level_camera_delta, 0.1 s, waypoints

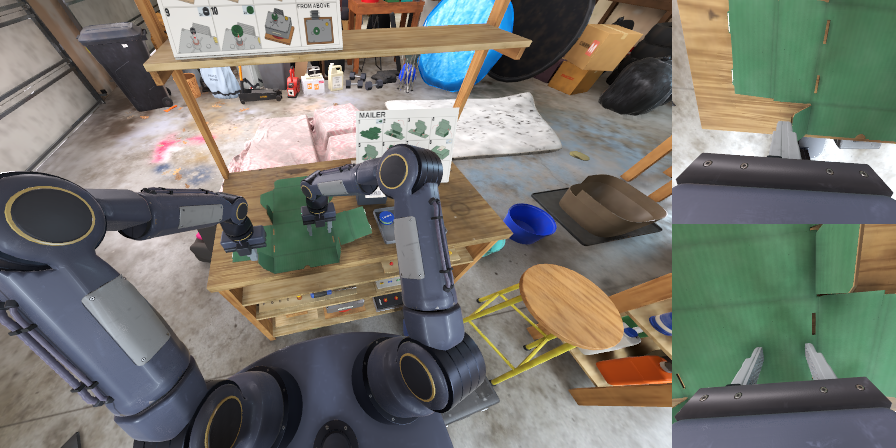R -59 667 497, 0 100 1, 98 0 19, 59. L -257 615 358, -1 100 0, 98 1 19, 0. Base. Head -12 52. Camera 1561, 0 78 62, 100 0 0

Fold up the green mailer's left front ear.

R500516500499499500501 L550496511500499499501 B500499500 E501498
